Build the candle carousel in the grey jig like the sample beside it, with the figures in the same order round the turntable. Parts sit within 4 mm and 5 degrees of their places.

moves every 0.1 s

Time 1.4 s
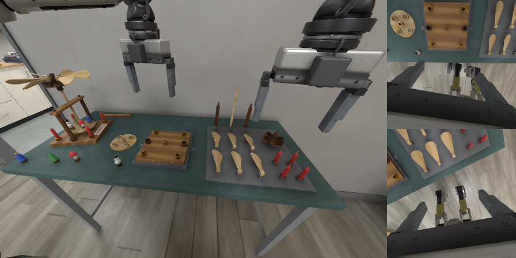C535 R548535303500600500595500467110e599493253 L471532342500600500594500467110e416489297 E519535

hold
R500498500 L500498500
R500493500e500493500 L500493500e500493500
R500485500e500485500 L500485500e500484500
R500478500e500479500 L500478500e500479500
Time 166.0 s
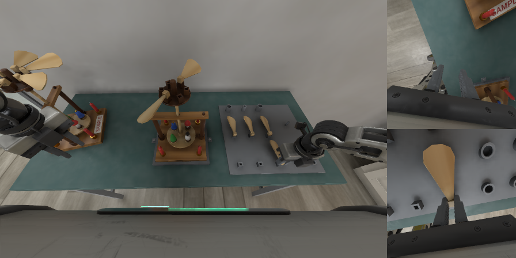C557 R587625291501600500600499502012e629533245 L410589289500600500546500589034e370525230 E500557

R499484500
R493471501500499500500
R487459502500497501500
R481453503500495500500
R477452503500495500500
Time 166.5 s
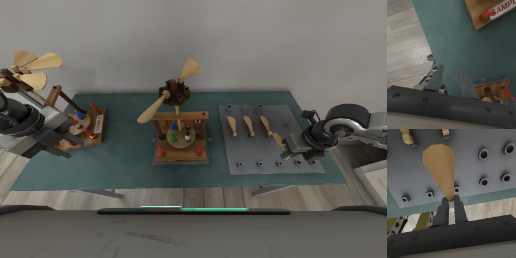C557 R583608291500600500600500506012e630529242 L410589289500600500546500589034e370525230 E500557

R473453504500495500500
R471454506500494501500
R469456508500494501500e494496531
R467457510500494500500
R465458511500494500500
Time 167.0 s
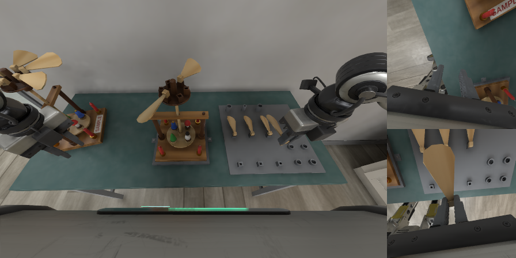C557 R567583295500600501599500516012e627527254 L410589289500600500546500589034e370525230 E500557

R464461512500494500500
R463463514500494500500
R461465515500494501500
R459467517500495501500
R459469518500495500500
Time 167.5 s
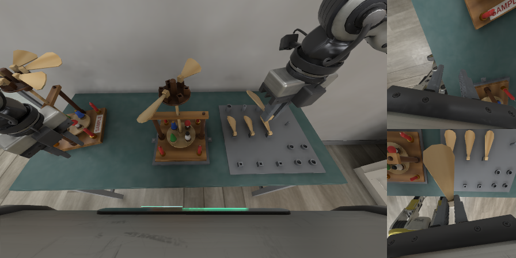C557 R547564302499600501596500526012e615522279 L410589289500600500546500589034e370525230 E500557

R458471519501494500500
R457473520501494501500e461480533
R456474520501495501500e459479529
R456475520501495500500e458473523
R455478521501494500500e457475519
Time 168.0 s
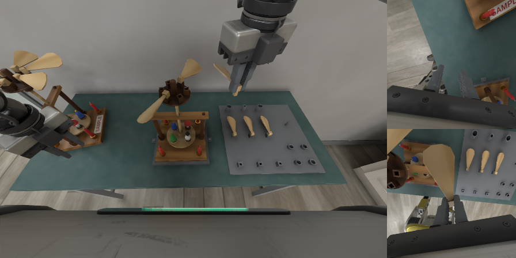C557 R524549313499600502593500536012e593511296 L410589289500600500546500589034e370525230 E500557

R454480522501494501500e455481517
R453484522500494501500e454488515
R452488522501494501500
R452496521501494500500
R454502520501494500500
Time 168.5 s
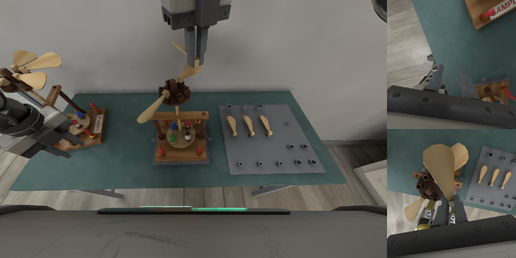C557 R499542324499600502589500546012e567504304 L410589289500600500546500589034e370525230 E500557

R463509516501495501500
R473512512501496501500
R485513507
R493511503
R499507501
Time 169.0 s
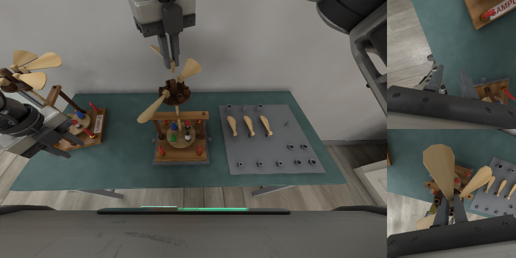C557 R486547330499600503586500551012e554506306 L410589289500600500547500589034e370525230 E500557

R500503500
hold
hold
R497503498
R493506496
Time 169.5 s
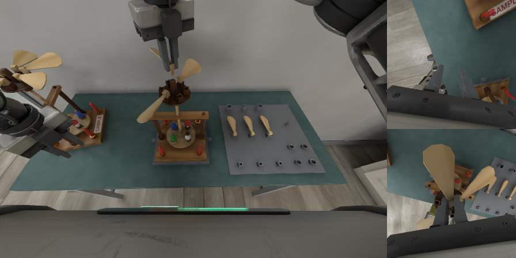C557 R485549329498600503586500551012e554507306 L410589289500600500546500589034e370525230 E500557

R491508496
R492507496
R495506498
R498507499500499500500
R500509500
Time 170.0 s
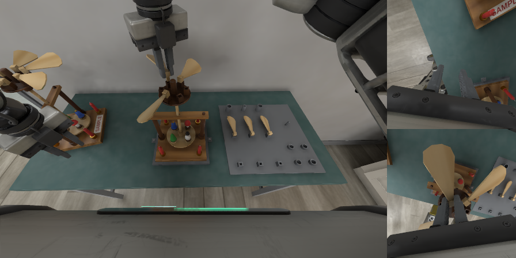C557 R482552328499600503585500552012e551509306 L410589289500600500546500589034e370525230 E500557

R500511500
R500511500
R500510500
R501506500
hold
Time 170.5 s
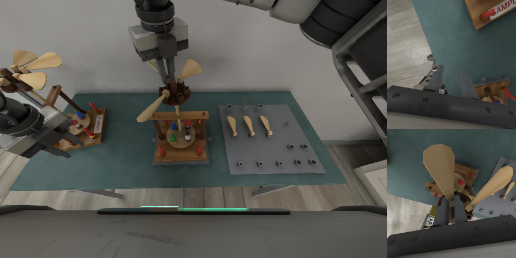C557 R483557328499600503585500552012e552511307 L410589289500600500546500589034e370525230 E500557

hold
hold
R500500500500500500510
R500500500500500500509
hold
hold
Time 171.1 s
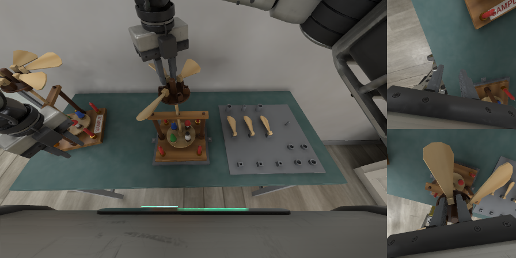C557 R483557328498600503585500552021e552511307 L410589289500600500546500589034e370525230 E500557

R500497500
R500490500
R502484500500501500509
R506483499500502500500
R518486498500504500500
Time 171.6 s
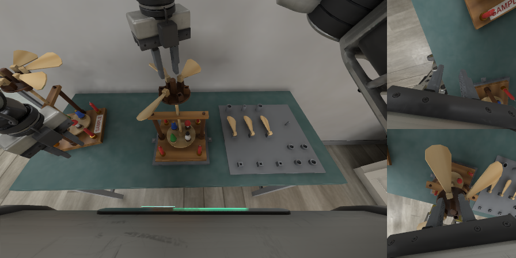C557 R485551327499600503587500550030e553508306 L410589289500600500546500589034e370525230 E500557

R533490495500506500500
R543500493499508500500
R547513491499509500500
R546524491499509499500
R543530491499508499500
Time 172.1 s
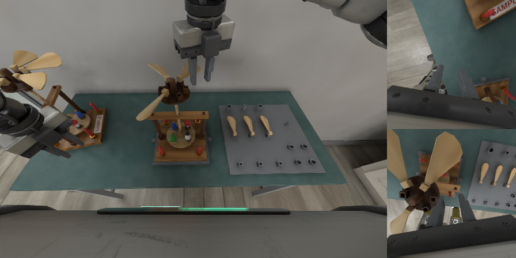C557 R507556323499600502593500537030e574511304 L410589289500600500547500589034e370525230 E500557

R540535492499508500500e541516489
R538538493499508500500
R536540495499508500500
R534542497499508499500
R532543499499508499500
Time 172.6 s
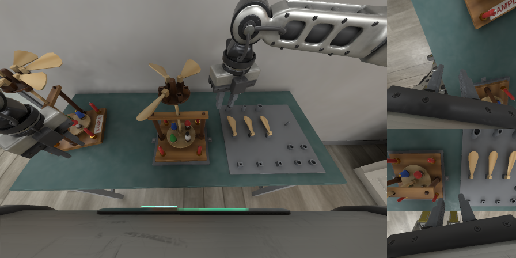C557 R527577320500600501597500522030e594521297 L410589289500600500546500589034e370525230 E500557

R530544500500507500500
R528546502500507500500
R526547503500508500500
R525547505500508500500
R524547506500508500500
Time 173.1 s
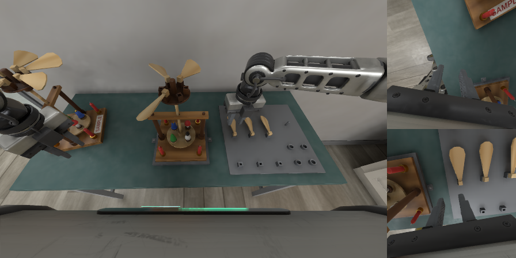C557 R541602322500600500600500509030e604533290 L410589289500600500546500589034e370525230 E500557

R520544505499507499500
R515538504499505499500
R509529503500503500500e500509498
R505520502
R501510501
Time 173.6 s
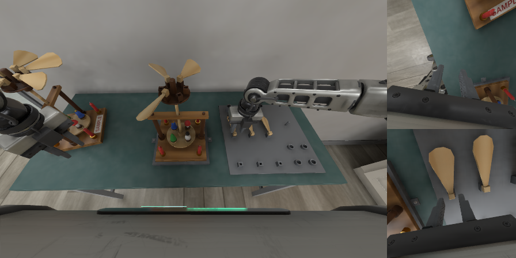C557 R547618324500600500600500502030e605539288 L410589289500600500546500589034e370525230 E500557

R500504500
hold
hold
hold
R500507500
R500514500
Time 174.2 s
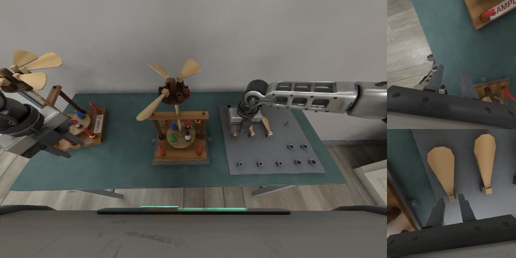C557 R547621324500600500600500502030e604540288 L410589289500600500546500589034e370525230 E500557

R500516500
R500512501
R500507500
hold
hold
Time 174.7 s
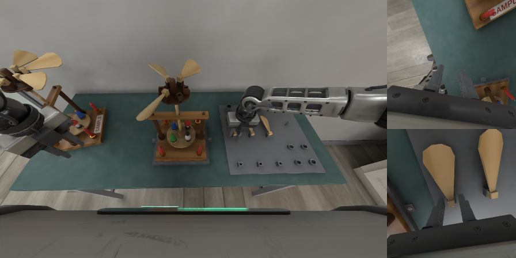C557 R547625324500600500600500502030e603543288 L410589289500600500546500589034e370525230 E500557

R500500500500501500470
hold
hold
hold
R500499500
R500492500
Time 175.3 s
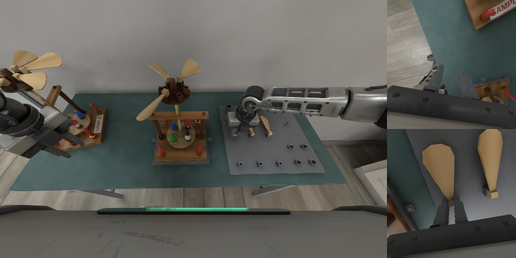C557 R547625324500600500600500501012e603543288 L410589289500600500546500589034e370525230 E500557

R500484500
R498476500500505500500
R496472500500511500500
R495472499500515500500
R494474498500518500500
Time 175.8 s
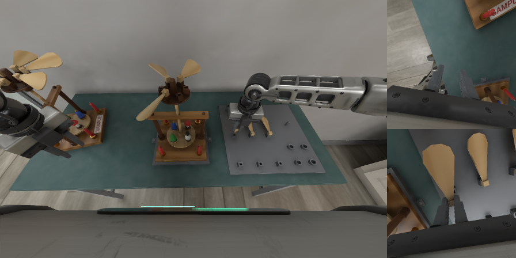C557 R546613323500600500599500487012e605538288 L410589289500600500546500589034e370525230 E500557

R493475498500519500500
R492476498500519499500
R492476498499519499500
R491476498499519500500
R491477498500519500500
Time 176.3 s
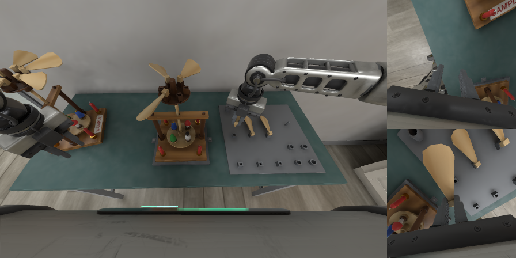C557 R541600322501600499589499454012e604534289 L410589289500600500546500589034e370525230 E500557

R491478498500519500500e496489505
R490478498500519500500
R490478498500519500500
R489478498500519500500
R489478498499519499500
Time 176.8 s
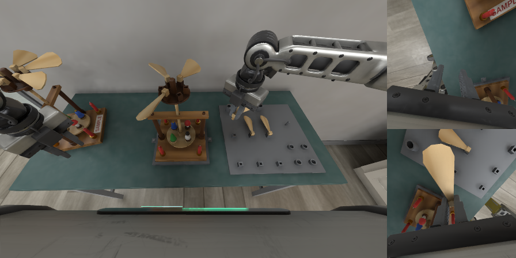C557 R536588321500600500567499426012e602529292 L410589289500600500547500589034e370525230 E500557

R488479498499519499500
R487480497500519500500
R487480497500519500500
R486480497500519500500
R485480497500519499500
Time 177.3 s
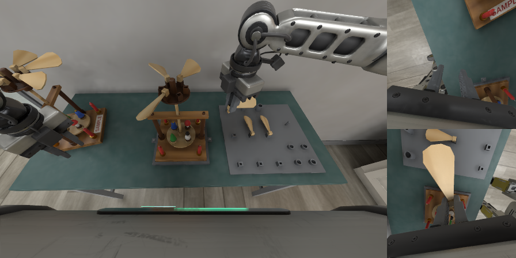C557 R529576320501600499537498407012e596524296 L410589289500600500546500589034e370525230 E500557

R484481497500518499500
R484481497500518500500
R484482496500519500500
R483483497500519499500
R482483497500519499500
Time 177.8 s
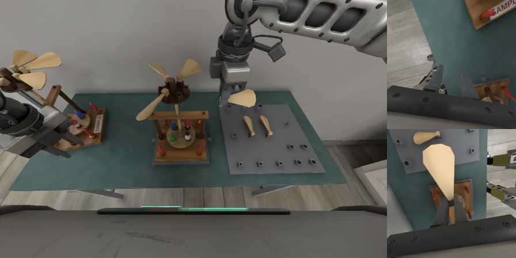C557 R521567318502600498504498400012e589519300 L410589289500600500546500589034e370525230 E500557

R481483496500519500500
R481484496500519500500
R481484496500519500500
R480484496500519499500
R480485495500519499500e480484504
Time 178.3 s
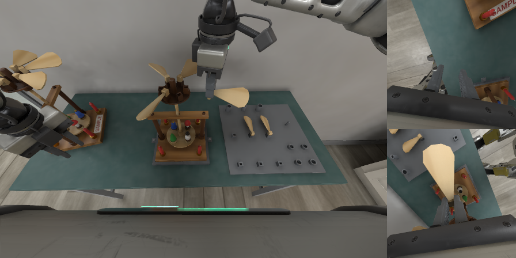C557 R510558316502600497469498405012e579513303 L410589289500600500546500589034e370525230 E500557

R480485496501519499500
R481486496501519500500
R480486495500519500500
R480487495500519500500
R479488495500519499500
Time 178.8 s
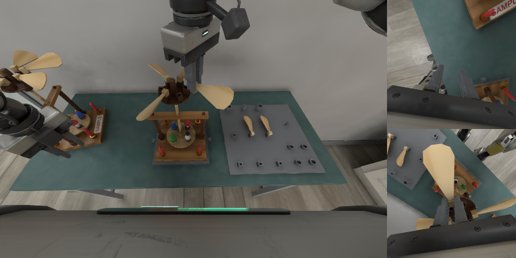C557 R500551314502600497438499422012e569506304 L410589289500600500546500589034e370525230 E500557

R479489495500519499500
R479490495500519499500
R480493495500517500500
R483496495500514500500
R489502497500509500500
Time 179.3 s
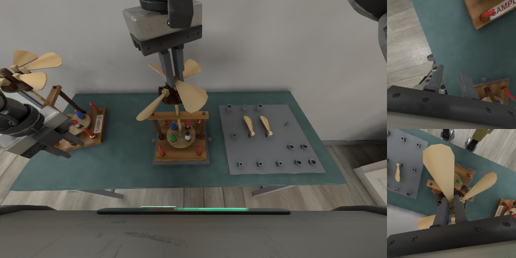C557 R489546311502600497416500445012e559502304 L410589289500600500547500589034e370525230 E500557

R495506499500504500500
R499506500
hold
hold
hold
R503503503
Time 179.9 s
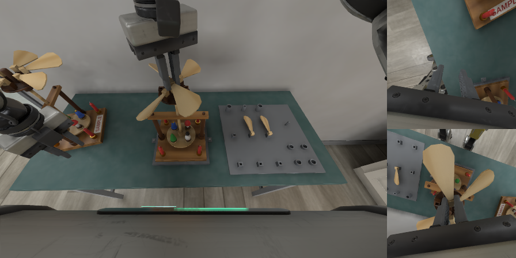C557 R488548311502600497414500448012e558502304 L410589289500600500547500589034e370525230 E500557

R507505506499501499500
R508506507498501499500
R507506506498500499500
R504506504
R501505501
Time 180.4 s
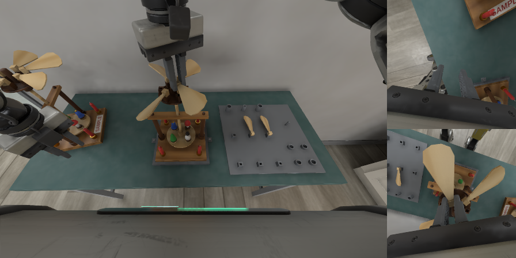C557 R491551313504600494414500449012e560504305 L410589289500600500546500589034e370525230 E500557

R500506500
R500508499
R501510499501500501500
R501511498
R501509497502500501500
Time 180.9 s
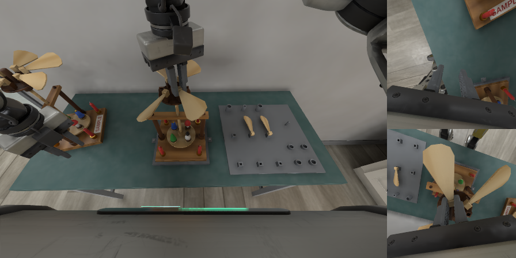C557 R491555313503600495414500448012e561506305 L410589289500600500546500589034e370525230 E500557

R501506498
hold
hold
hold
R500501500500500500510
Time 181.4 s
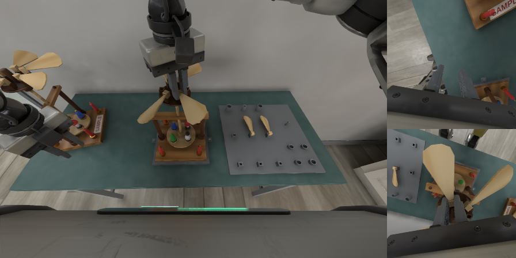C557 R492557312502600497414500449012e562507306 L410589289500600500546500589034e370525230 E500557

R500501500500500500509
hold
hold
R500496500
R500490500
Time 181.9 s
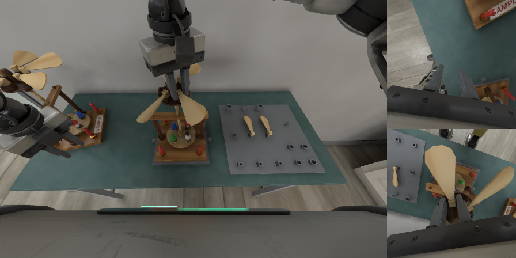C557 R492556312502600497414500449021e562507305 L410589289500600500546500589034e370525230 E500557

R502486500500501500509
R506486500
R516490501501502500500
R529494501501504500500
R541501502500507500500
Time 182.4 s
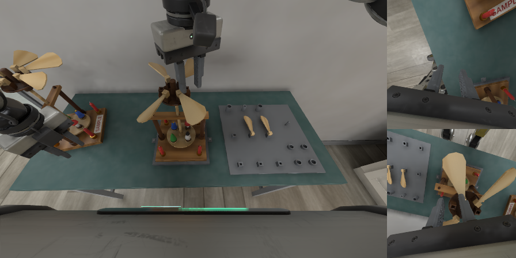C557 R501551313502600498412501453030e568504304 L410589289500600500547500589034e370525230 E500557

R547510503500508500500
R547518504500508500500
R545523505501508500500
R544528506501508500500
R542531506500507500500
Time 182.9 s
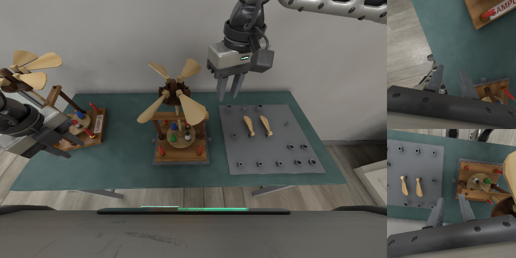C557 R525562315501600498406500467030e592511297 L410589289500600500546500589034e370525230 E500557

R540533506500507500500
R538534506500507500500
R537535507501507500500e527515480
R536536507501507499500e523513481
R534538507500507500500
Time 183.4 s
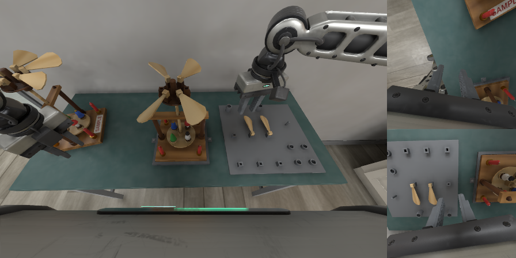C557 R545581319501600499402500479030e607520287 L410589289500600500546500589034e370525230 E500557

R533540507500507500500
R532541507501507500500
R530541507501507500500
R527542507501508500500
R525543507501507500500
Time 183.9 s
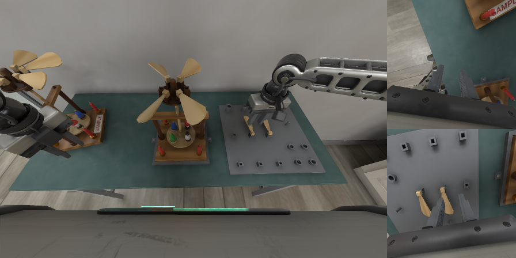C557 R561603322500600499400500493030e615529279 L410589289500600500546500589034e370525230 E500557

R521541506501506500500
R516535504500505500500
R510527503500503500500e498507501
R505518502
R501510501
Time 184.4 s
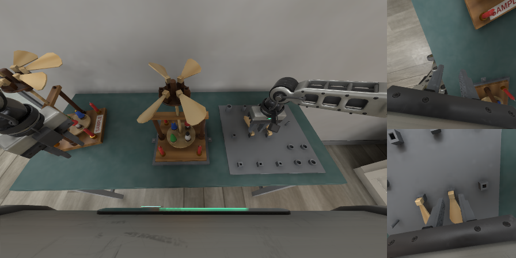C557 R567618324500600500400500498030e615535278 L410589289500600500546500589034e370525230 E500557

hold
hold
hold
hold
R500506500
R500513499
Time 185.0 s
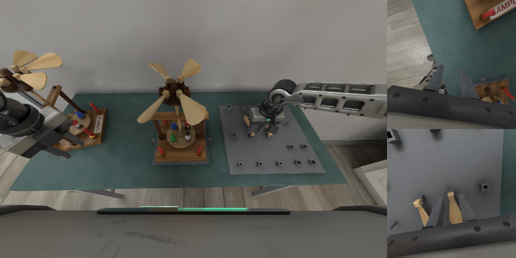C557 R567621324500600500400500498030e614536278 L410589289500600500546500589034e370525230 E500557

R500516499500501500500
R501513500501501500500
R500507500
hold
hold
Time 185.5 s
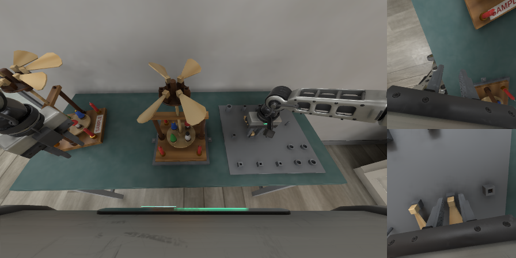C557 R567625324500600500400500499030e613538278 L410589289500600500547500589034e370525230 E500557

R500500500500500500470
hold
hold
hold
R500498500
R500492500
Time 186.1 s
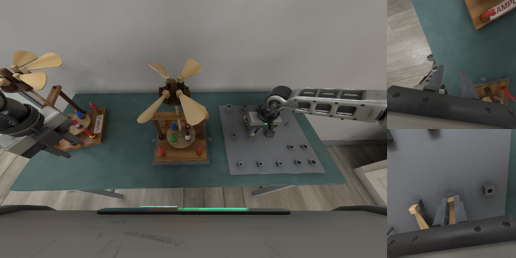C557 R567624324500600500400500499012e613538278 L410589289500600500546500589034e370525230 E500557

R499483500500499500500
R494470500500495500500
R488458499500490500500
R482451498499486500500
R479450498499483500500e497479507
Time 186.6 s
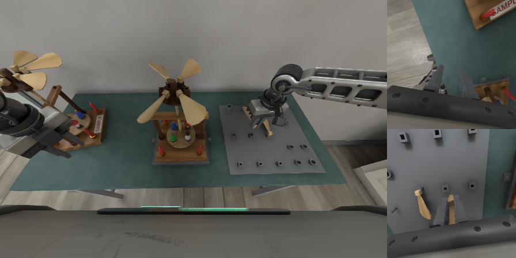C557 R561605323500600500401500483012e615532278 L410589289500600500546500589034e370525230 E500557

R477450498500482501500
R477450498500482501500
R477450498500482500500
R476450498500481500500
R474451498499481501500
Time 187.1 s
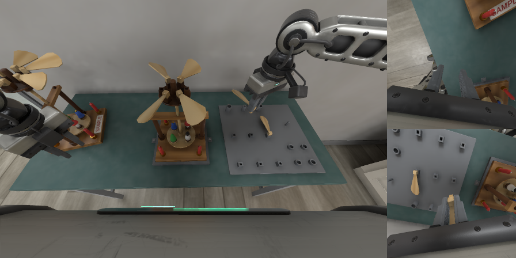C557 R549578322499600501413499451012e611522283 L410589289500600500546500589034e370525230 E500557

R473452498499482501500
R471454498500482500500e481476515
R469455497501481500500
R466457497500481501500
R464459497500481501500
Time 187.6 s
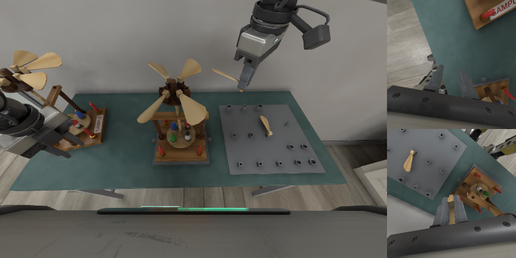C557 R532554321498600500435498424012e600510291 L410589289500600500547500589034e370525230 E500557

R460463497500481500500
R456467497501482500500
R452475497501482501500
R450483496500481501500
R449492495500481501500
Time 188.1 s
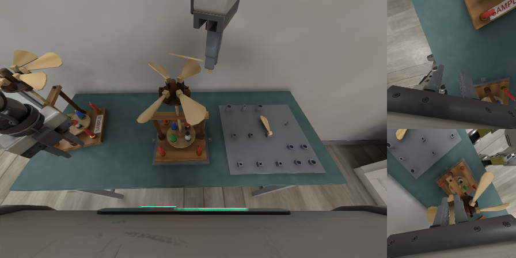C557 R507540319498600499465499406012e579502300 L410589289500600500546500589034e370525230 E500557

R449499495501481501500
R449506495501481501500
R450511495501482501500
R457514495501484501500
R466514496500488501500
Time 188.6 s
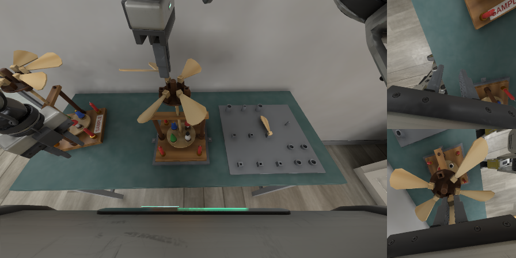C557 R482544316497600500497500400012e556502304 L410589289500600500547500589034e370525230 E500557

R480512498500493501500
R491511499500497501500
R498507500
hold
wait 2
R500503504500500499500
